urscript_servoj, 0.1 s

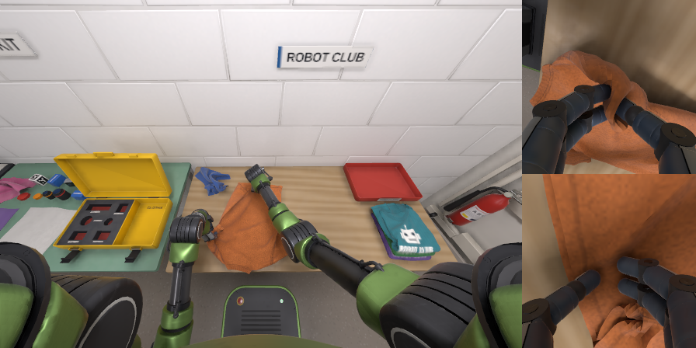R joints -26 30 58 -24 -52 -138, 661 31 19, 3 5 -100, -99 11 -2, 16, tips 0 -17 146, 12 16 146, -12 16 146. L joints -2 -24 140 -6 -78 -160, 358 203 137, 1 -14 -99, 96 27 -3, 0, tips 0 10 146, 12 -5 148, -12 -5 147. Torso joints 657. Base. Head 0 52. Camera 108 1 856, 61 0 -79, 0 -100 0
servoj([-0.4578, 0.5229, 1.0067, -0.4143, -0.9146, -2.4064]) # right
rq_move(224) # right
set_thumb([0.000, -0.017, 0.146]) # right
set_index([0.012, 0.016, 0.146]) # right
set_middle([-0.012, 0.016, 0.146]) # right
servoj([-0.0378, -0.4129, 2.4515, -0.0978, -1.3645, -2.7912]) # left
rq_move(255) # left
set_thumb([0.000, 0.010, 0.146]) # left
set_index([0.012, -0.005, 0.148]) # left
set_middle([-0.012, -0.005, 0.147]) # left
set_torso([0.657])
set_base([0.000, 0.000, 0.0000])
set_head([0.0013, 0.9076])

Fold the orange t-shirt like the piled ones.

servoj([-0.4519, 0.5353, 0.9833, -0.4159, -0.8984, -2.4059]) # right
rq_move(222) # right
set_index([0.012, 0.016, 0.147]) # right
set_middle([-0.012, 0.016, 0.147]) # right
set_thumb([0.000, -0.010, 0.136]) # left
set_index([0.012, 0.011, 0.140]) # left
set_middle([-0.012, 0.008, 0.140]) # left
set_base([0.000, 0.000, -0.0001])
set_head([0.0013, 0.9087])
